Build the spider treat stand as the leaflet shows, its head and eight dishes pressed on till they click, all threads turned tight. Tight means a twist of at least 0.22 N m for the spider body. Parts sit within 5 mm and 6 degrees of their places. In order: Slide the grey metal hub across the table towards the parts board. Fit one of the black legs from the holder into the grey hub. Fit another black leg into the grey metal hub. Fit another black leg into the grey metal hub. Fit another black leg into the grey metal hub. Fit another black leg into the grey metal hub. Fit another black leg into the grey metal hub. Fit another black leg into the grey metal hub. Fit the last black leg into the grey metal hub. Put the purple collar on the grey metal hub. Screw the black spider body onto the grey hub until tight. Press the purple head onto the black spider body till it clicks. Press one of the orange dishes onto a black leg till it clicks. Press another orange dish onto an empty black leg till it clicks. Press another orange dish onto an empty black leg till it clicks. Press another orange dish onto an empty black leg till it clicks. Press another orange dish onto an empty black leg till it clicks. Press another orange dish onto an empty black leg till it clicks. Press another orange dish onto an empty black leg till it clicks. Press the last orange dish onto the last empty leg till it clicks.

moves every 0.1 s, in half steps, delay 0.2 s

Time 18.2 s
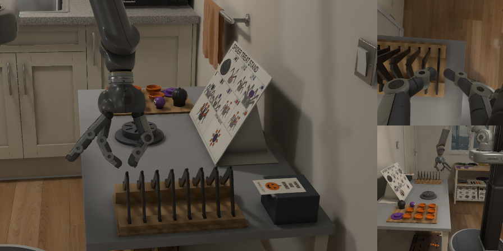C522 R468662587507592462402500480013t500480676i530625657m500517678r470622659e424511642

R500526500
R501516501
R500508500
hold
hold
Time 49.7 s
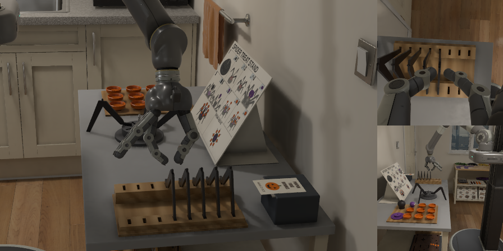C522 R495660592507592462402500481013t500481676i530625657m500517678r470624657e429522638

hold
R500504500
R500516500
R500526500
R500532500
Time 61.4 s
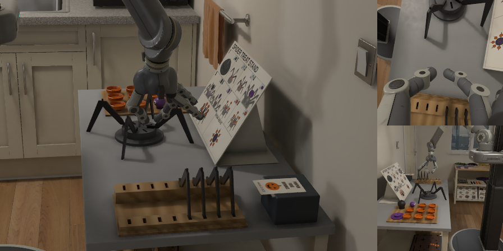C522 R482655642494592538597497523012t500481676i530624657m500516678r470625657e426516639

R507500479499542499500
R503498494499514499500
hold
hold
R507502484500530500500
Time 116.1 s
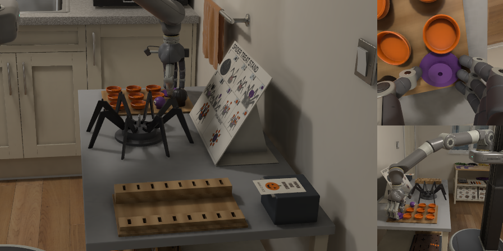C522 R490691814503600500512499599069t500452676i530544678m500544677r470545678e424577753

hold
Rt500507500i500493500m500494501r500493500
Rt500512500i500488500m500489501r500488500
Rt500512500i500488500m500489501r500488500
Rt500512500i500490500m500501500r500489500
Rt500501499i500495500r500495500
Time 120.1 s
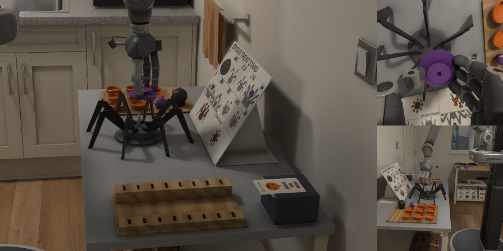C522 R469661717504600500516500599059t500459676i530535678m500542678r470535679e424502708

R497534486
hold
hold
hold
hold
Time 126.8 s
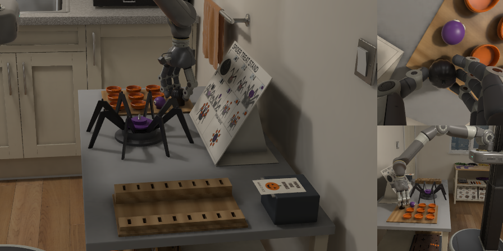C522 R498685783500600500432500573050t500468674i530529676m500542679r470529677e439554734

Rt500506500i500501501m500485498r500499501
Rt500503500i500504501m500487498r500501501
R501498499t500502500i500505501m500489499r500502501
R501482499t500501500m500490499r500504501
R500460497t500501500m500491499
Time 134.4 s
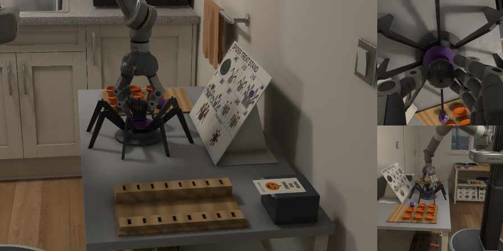C522 R468671710500600501406499534052t500463676i530533678m500538679r470532678e410540760

Rt500503499m500495499
R500500500500500500500t500502500m500497500
R500500500500506500500t500501500m500499500
R500500500500508500500t500499500i500501500m500501500r500501500
R500500500500500500500t500497500i500503500m500502500r500503500
R500500500500480500500t500496500i500504500m500504500r500504500
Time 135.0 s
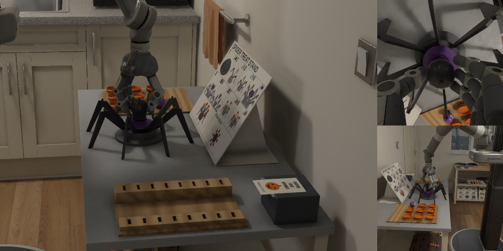C522 R468671710500600501408499538053t500462676i530533678m500538679r470532678e410540760

R500500500500442500500t500494500i500507500m500505500r500508500
R500500500500410500500i500507500m500503500r500507500
R499500499500396500500m500501500
R500498500501394499500e514470474
R499498501500394500500m500499500
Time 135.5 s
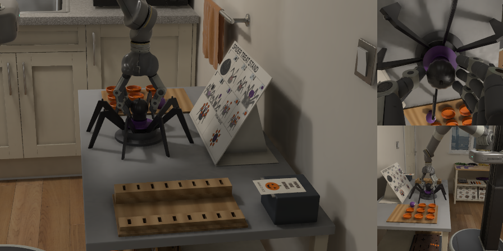C522 R468672710499600501400499490063t500456676i530540678m500543679r470540678e413535756

R499500501500394500500
R500500500500392500500
R500500497500392500500
R499498499500392500500
R497498500500390500500
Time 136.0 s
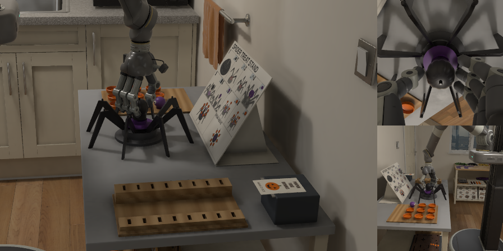C522 R467672710499600500448499415063t500456676i530542678m500542679r470541678e416528749

R499500501500388500500
R500500500500388500500e519472454
R499500499500388500500
R499500499500388500500
R500498497500388500500
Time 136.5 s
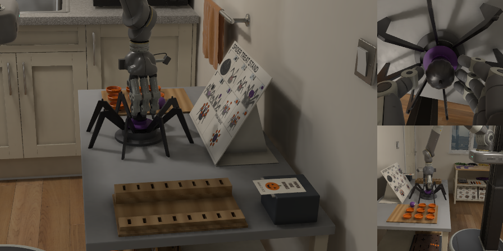C522 R467672710500600499549499413063t500456676i530542678m500542679r470542678e422519737

R500498497500388500500
R499500499500390500500
R500500500500390500500
R501500499499390501500
R501500499499388501500e515494459
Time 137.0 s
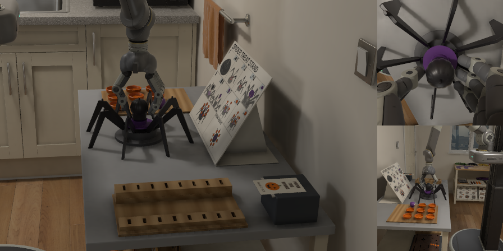C522 R467672710502600499600498502063t500456676i530542678m500542679r470542678e427512721

R500500500500388500500
R500500500500388500500
R501500499500390500500
R503500500500390500500
R500500500500388500500e509500464
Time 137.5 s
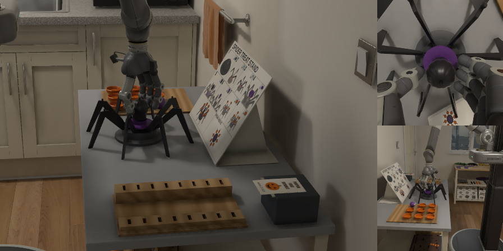C522 R467672710502600500545499589063t500456676i530542678m500542679r470542678e431510708

R500500500499388501500
R500500500499390501500
R501500501500390500500
R500500500500388500500
R500500500500388500500
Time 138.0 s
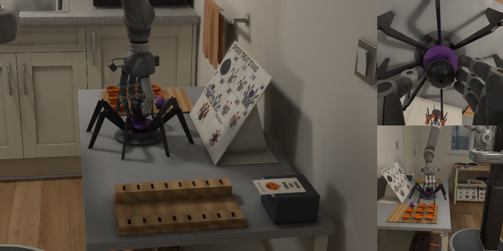C522 R468672710501600501435500576063t500456676i530542678m500542679r470542678e434510696

R499500501500390500500
R500500500500390500500e506506464
R500498500500422500500
R501498501500468500500
hold
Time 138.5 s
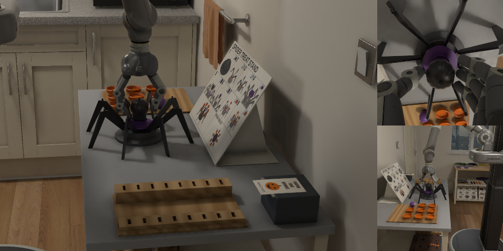C522 R468672710500600501401500489063t500456676i530542678m500542679r470542678e436512687

hold
R500500500500496500500t500502500i500498500m500498500r500498500
R500500500500492500500t500505500i500495500m500494500r500495500
R500500500500500500500e503504486
R500500500500516500500t500505500i500495500m500494500r500495500
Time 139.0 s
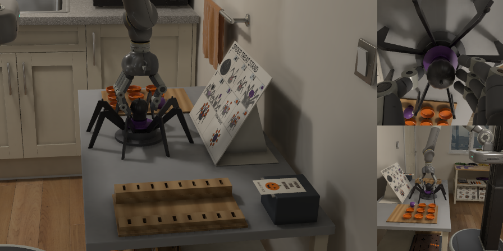C522 R468671710499600501404500473063t500456676i530542678m500542679r470541678e436512686

R499500499501554501500t500501500i500499500m500499500r500499500
R499500501501592501500t500507498i500497499m500496498r500497499
R500500500500610500500t500515496i500494498m500491497r500494498
R501500499500612500500t500520494i500491498m500488497r500491498
R500500497500612500500t500517496
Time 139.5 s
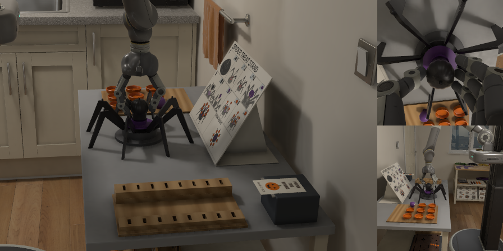C522 R468672710499600501401499511054t500461676i530536678m500538679r470536678e436512686

R499498499500614500500i500494500m500486498r500494500
R497498500500614500500t500511497i500498500m500487498r500498500
R496498502500612500500t500507499i500501501m500489499r500501501
R497498503500610500500t500504499i500504501m500491499r500504501e487496554
R499498501499612501500t500502500i500505501m500492499r500504501
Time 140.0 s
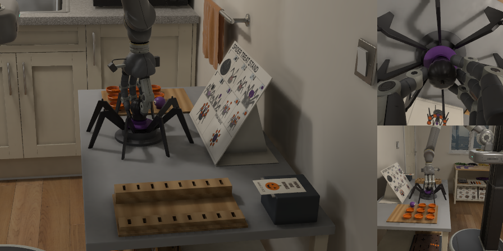C522 R468672710501600502463499593049t500466675i530527676m500539678r470526676e434510696

R500500503499612501500t500501500m500493499r500504501
R500500500499610499500t500501500i500503501r500503501
R500500500499612499500m500495500
R500500500500612500500i500502500r500502500
R500500500500612500500t500502500
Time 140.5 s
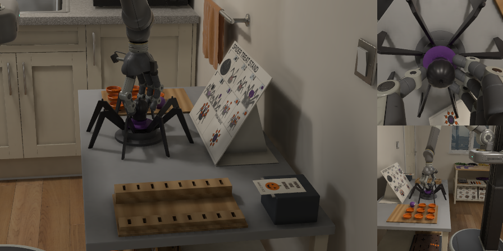C522 R467672710502600500572499569051t500463676i530532678m500537678r470532678e430510712

R500500500500612500500i500501500
R500500500500610500500t500503499m500495499
R500500500500610500500t500505499i500499500r500499500
R500500500500612500500m500495499
R500500500500612500500t500506499i500498500
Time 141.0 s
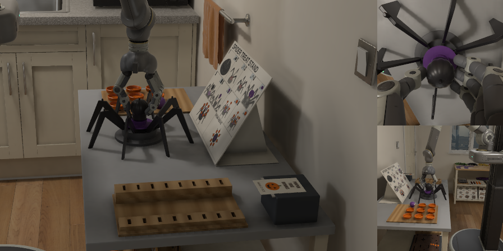C522 R467672710501600499595499469051t500462676i530534678m500536679r470533678e426513725

R500500500500612500500m500495499
R501500501500612500500
R501500501500612500500t500505499i500501500e476532557
R501500499500612500500t500504499
R501500499500612500500t500503499m500496499r500501500
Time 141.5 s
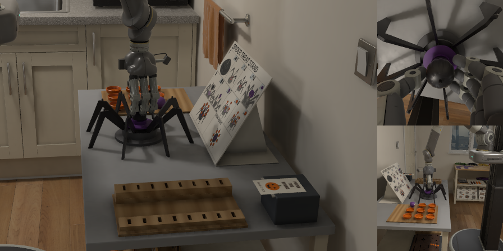C522 R467672710499600500518500402051t500462676i530532678m500536679r470532678e420521740

R501500499500610500500
R501500499500608500500
R501500499500608500500t500506499i500499500m500495499r500499500
R501500499500608500500t500507499m500494499
R501500499500606500500r500498500e480538536
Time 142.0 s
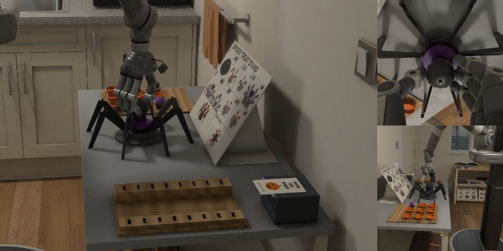C522 R467672711499600501423500436051t500462676i530533678m500537679r470533678e416530751

R500498497500604500500t500505499r500499500
R500498497499604501500t500503499m500494499r500501500
R500500497500576500500t500502499i500501500m500495499
R499500499500532500500t500501500
R499498499500506500500r500501500
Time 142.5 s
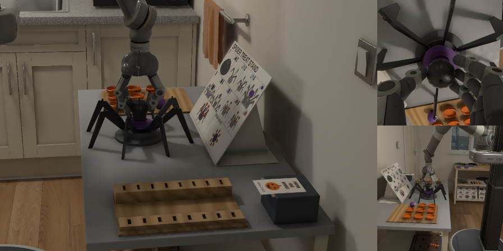C522 R468672710499600501403499522051t500463676i530532678m500537679r470531678e412537758

Rt500502500m500494499
Rt500504499
R500500500500502500500t500502500m500497500
R500500500500508500500t500499500m500501500
Rt500498500i500502500m500502500r500502500
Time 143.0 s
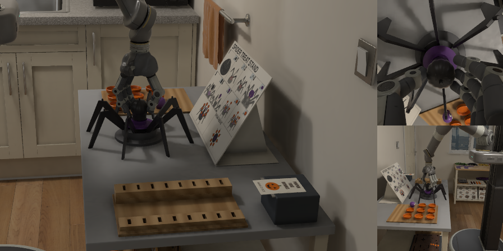C522 R468672710500600501407499537051t500463676i530533678m500537679r470533678e411539759

R500500500500496500500t500496500i500503500m500503500r500503500
R500500500500466500500t500496500i500505500m500504500r500505500
R500500500500426500500t500495500i500507500m500504500r500507500
R500500500500402500500m500502499r500506500
R500498500500396500500i500504500
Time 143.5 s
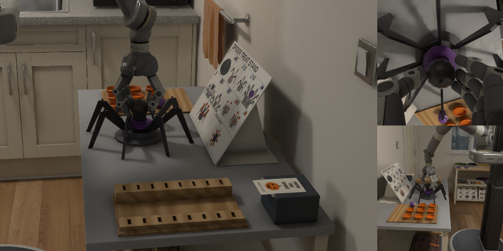C522 R468672710500600501402500522059t500459676i530537678m500541679r470537678e411538758

R499498501500394500500e514470474
R499500501500392500500
R499500501500392500500
R500498500500392500500
R499498499500388500500
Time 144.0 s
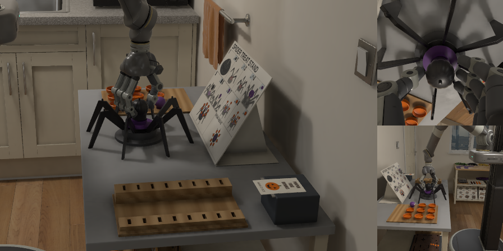C522 R467672711499600500438500422063t500456676i530542678m500542678r470541678e417527749

R499500499500388500500
R499500499500388500500
R499500499500388500500
R499498499500388500500
R499498499500388500500e517476453
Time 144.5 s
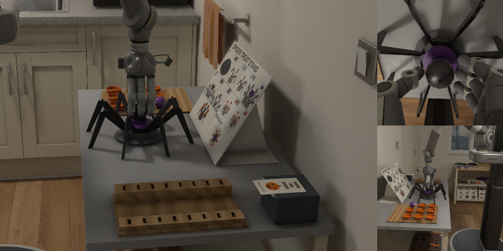C522 R467672710500600499539499408063t500456676i530542678m500542678r470541678e422518736

R500500500500390500500
R500500500500390500500
R500500497500388500500
R500500497500388500500
R500500500499388501500
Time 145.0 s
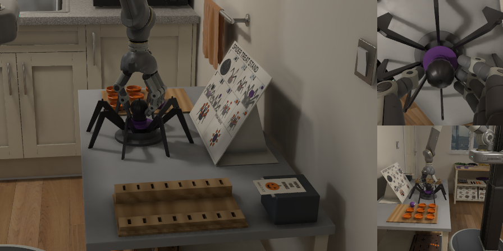C522 R467672710501600499598499480063t500456676i530542678m500542678r470541678e426513725

R500500500499388501500
R500498500500390500500
R501498499500390500500
R501500499500388500500
R503500500500388500500
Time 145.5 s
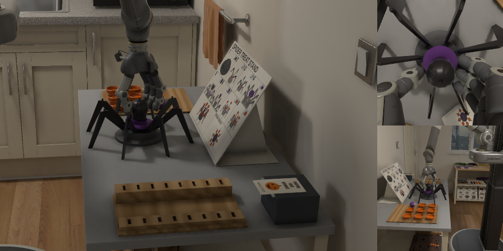C522 R467671710502600500564499577063t500456676i530542678m500542678r470541678e430510711

R500500500500390500500
R500500500500390500500e509502464
R500500500499390501500
R500500500499388501500
R500500500500388500500
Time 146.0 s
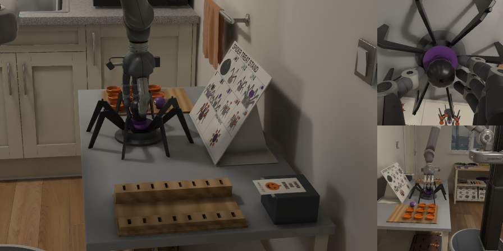C522 R468671710501600501462499592063t500456676i530542678m500542678r470541678e433510699

R500500500500390500500
R500500500500390500500e508508463
R501500501500388500500
R500500503500402500500
R500500500500446500500
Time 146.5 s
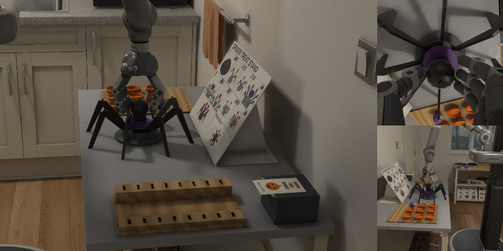C522 R468671710500600501401500510063t500456676i530542678m500542678r470541678e436511689

hold
hold
hold
R500500500500494500500t500505500i500495500m500495500r500495500
R500500500500490500500
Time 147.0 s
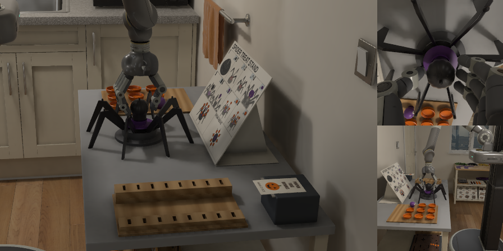C522 R468671710499600501403500475063t500456676i530542678m500542678r470541678e437512684

R500500500500498500500t500505500m500495500
R500500500500516500500t500505500i500495500m500495500r500496500
R500500500500556500500t500506499i500498500m500497500
R500500500501594501500t500515496i500494499m500493499r500494499
R500500500500610500500t500520494i500492498m500490498r500491498e492490540
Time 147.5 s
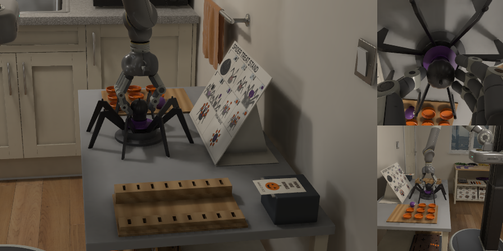C522 R468672710499600501400500491052t500462676i530535678m500538678r470535678e436512685

R499498499500612500500t500515496i500494499m500491498r500494499
R497498500500612500500t500513497i500495499m500489498r500495499
R497498500500612500500t500508498i500500501m500491498r500500501e488494547
R497498500500612500500t500505499i500502501m500492499r500502501
R497498503499612499500t500503500i500503501m500493499r500504501
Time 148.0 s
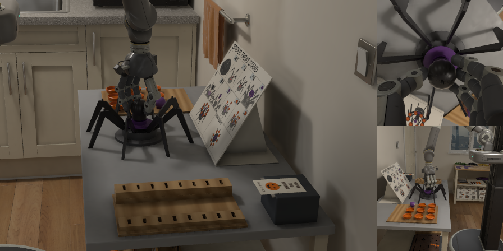C522 R468672710500600502444499583050t500466675i530528676m500539678r470528677e435510695

R499498501499612499500t500502500i500503501
R500498500500612500500t500502499i500503500m500495499r500503500
R500500500500612500500t500502499
R500500500500612500500i500502500r500502500
R500498500500612500500m500495499
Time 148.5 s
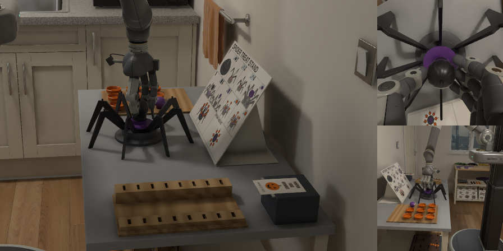C522 R467672710501600500537499593051t500464676i530532678m500538678r470532677e432510704

R500500500500612500500t500505499i500499500m500494499r500499500
R500500500500612500500t500508499i500498500m500493499r500498500e484508554
R500498500500610500500t500509499i500497500m500492499r500497500
R500500500500610500500
R500500500500612500500t500506499i500500499m500494499r500499500
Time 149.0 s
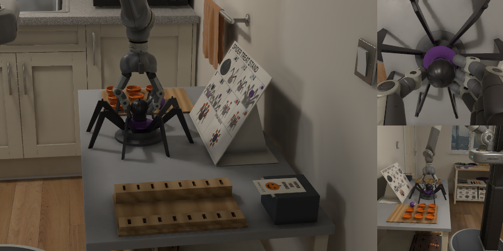C522 R467672710501600499599499511051t500464676i530532678m500538678r470531677e429511717

R501500499500612500500t500504499i500502500m500495499r500502500
R501500499500612500500t500503499
R501500499500612500500t500503499m500496499e476530563
R501500499499612501500t500503499i500502500r500502500
R500500500499612501500t500505499i500501500r500501500
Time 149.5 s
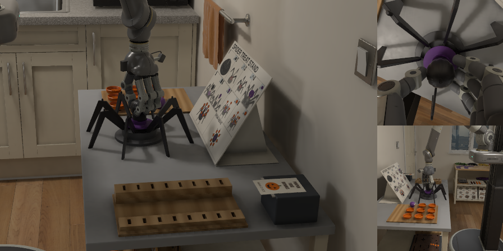C522 R467672710500600500548500412051t500462676i530532677m500537678r470532677e423518735

R501500499500612500500t500508498i500499500m500495499r500499500
R501500499500612500500t500509498i500497500m500494499r500497500
R501500499500610500500t500510498m500493499
R501500499499610499500t500509498
R500500497500608500500t500505499i500501500m500494499r500501500
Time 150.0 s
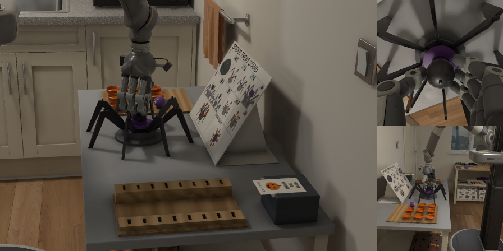C522 R468672711499600501446500416050t500464676i530531677m500537678r470531677e417527748

R500500497500606500500t500504499i500502500m500495499r500502500
R500500497500606500500t500502499i500503500m500496499r500503500
R498500496500606500500t500502500e484538531
R498500496500602500500m500495499
R499500499500574500500t500506499i500499500m500494499r500499500
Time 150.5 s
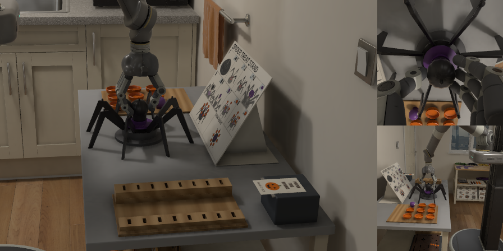C522 R468672710500600501400500493051t500463676i530533677m500538678r470532677e413534755

R499500499500534500500t500508498i500498500m500493499r500498500
hold
Rt500506499
Rt500505499m500494499
R499500499500502500500t500502500m500497500
R500500500500508500500t500500499i500501500m500501500r500501500
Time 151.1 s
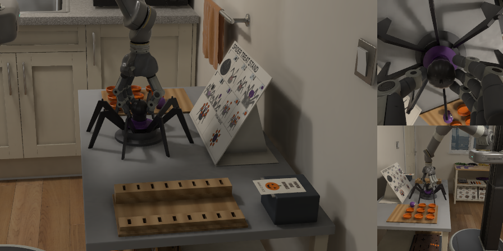C522 R468672710500600501407500537051t500464676i530531677m500538678r470531677e411539759

Rt500498500i500502500m500502500r500502500
R499500499500494500500t500497500i500504500m500503500r500504500
R499500499500464500500t500496500i500505500m500504500r500505500
R500500500500426500500t500493500i500508500m500505500r500508500
R500498503500404500500t500495500m500502500r500507500
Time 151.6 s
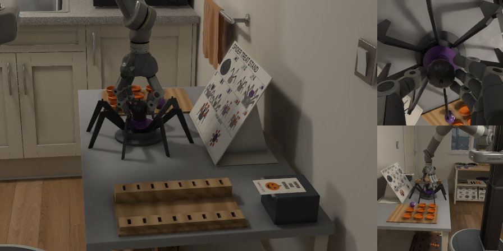C522 R468672710500600501407500538055t500462676i530533677m500540678r470533677e411539760

R501498501500396500500m500499500
R499500501500394500500i500503501m500499500
R499500501500392500500e514470471
R499498501500392500500r500501501
R500498500500390500500
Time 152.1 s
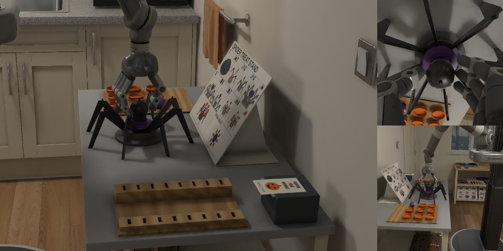C522 R467672711499600501417500445063t500456676i530542678m500542678r470541677e416530751

R499500499500390500500
R499500499500388500500
R500498500500388500500
R500498500500388500500
R499500499500388500500
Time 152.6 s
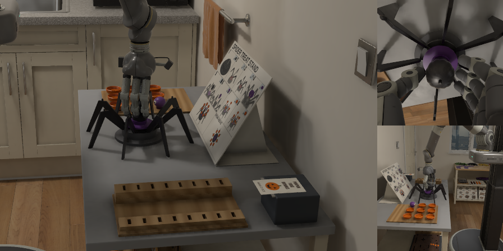C522 R467672710499600499497499400063t500456676i530542678m500542678r470542678e420522742

R499500499500388500500e517476453
R499500499500388500500
R499500499499388501500
R500498497500390500500
R500500497500390500500
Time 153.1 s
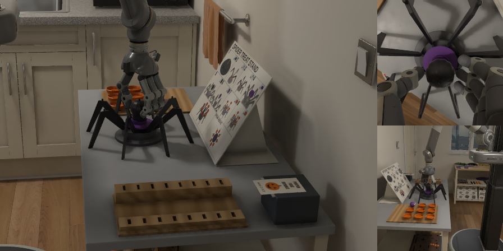C522 R467672710501600499587499451063t500456676i530542678m500542678r470542678e425515728

R501500499500388500500
R500500500500388500500
R500498500500388500500
R501500499499390501500
R501500499499390501500
